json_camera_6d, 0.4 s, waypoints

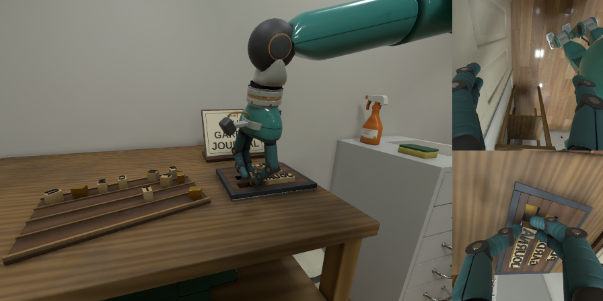R 55 49 403, -6 88 47, -57 -41 71, 14, tips 0 -16 145, 12 11 145, -12 17 147. L -301 2 -284, -1 96 27, 96 -7 26, 126, tips 0 75 145, 12 -74 147, -12 -74 147. Base. Head -46 16. Camera 200, 0 -96 -27
{"right": {"position": [0.055, 0.049, 0.403], "rotation": [-0.816, 0.225, -0.532, -0.575, -0.413, 0.707], "gripper": 0.014, "thumb": [0.000, -0.016, 0.145], "index": [0.012, 0.011, 0.145], "middle": [-0.012, 0.017, 0.147]}, "left": {"position": [-0.301, 0.002, -0.284], "rotation": [-0.271, -0.266, 0.925, 0.963, -0.066, 0.263], "gripper": 0.126, "thumb": [0.000, 0.075, 0.145], "index": [0.012, -0.074, 0.147], "middle": [-0.012, -0.074, 0.147]}, "base": [0.000, 0.000, 0.000], "head": [-0.799, 0.276]}

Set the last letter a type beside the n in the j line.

{"right": {"position": [0.056, 0.054, 0.402], "rotation": [-0.813, 0.213, -0.542, -0.580, -0.380, 0.720], "gripper": 0.000, "thumb": [0.000, -0.014, 0.144], "index": [0.012, 0.012, 0.145], "middle": [-0.012, 0.011, 0.145]}, "left": {"position": [-0.301, 0.002, -0.284], "rotation": [-0.271, -0.266, 0.925, 0.963, -0.066, 0.263], "gripper": 0.126, "thumb": [0.000, 0.075, 0.145], "index": [0.012, -0.074, 0.147], "middle": [-0.012, -0.074, 0.147]}, "base": [0.000, 0.000, 0.000], "head": [-0.799, 0.276]}
